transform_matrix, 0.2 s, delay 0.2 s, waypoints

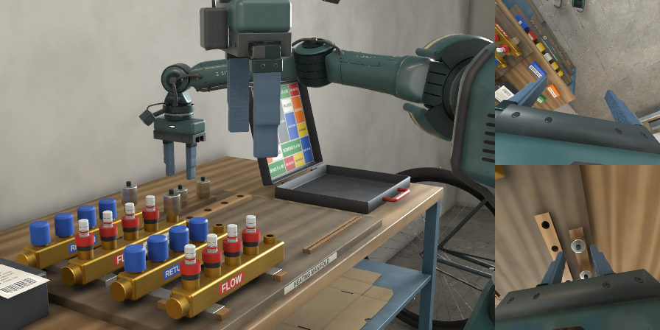R 485 -615 111, 0 0 -100, 71 -71 0, 48. L 504 230 362, 0 0 -100, 0 100 0, 110. Base. Camera 634 842 480, -20 -95 -24, -98 20 0
right matrix: 0.707 0.707 0.000 0.485 0.707 -0.707 0.000 -0.615 0.000 0.000 -1.000 0.111; gripper: 0.048
left matrix: -1.000 -0.002 0.001 0.504 -0.002 1.000 -0.001 0.230 -0.001 -0.001 -1.000 0.362; gripper: 0.110
base: 0.000 0.000 0.000

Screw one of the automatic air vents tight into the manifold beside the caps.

right matrix: 0.711 0.703 0.001 0.486 0.703 -0.711 0.002 -0.616 0.002 -0.001 -1.000 0.070; gripper: 0.040
left matrix: -1.000 -0.002 0.001 0.504 -0.002 1.000 0.000 0.230 -0.001 0.000 -1.000 0.362
